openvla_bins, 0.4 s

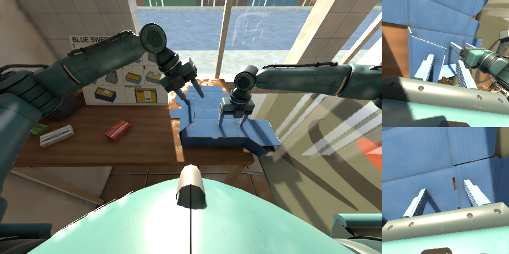R 171 -15 550, 0 65 76, 100 0 0, 79. L 11 -106 458, 52 57 63, 85 -34 -40, 49. Base. Head 0 49. Camera 417, 0 -66 -75

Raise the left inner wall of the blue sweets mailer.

128 128 128 128 128 128 183 72 131 135 128 92 160 139 128 128 128 128 128
